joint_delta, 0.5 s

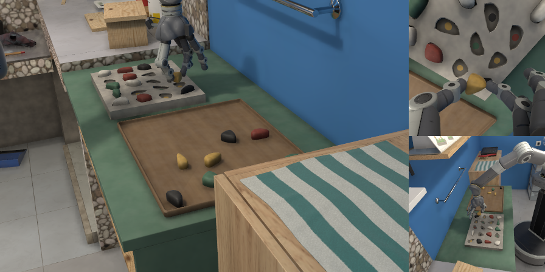R joints -2 60 -33 82 22 58 -47, 662 -209 92, 0 -1 -100, 98 -19 0, 35, tips 0 -31 176, 30 95 176, 0 27 178, -30 96 176. Torso joints 887. Base. Camera -622 -1006 628, 78 44 -45, 46 -88 -5

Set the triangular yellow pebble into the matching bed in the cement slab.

R482575477375509564602486t500507498i500500500m500489497r500500500 T499 B500500500
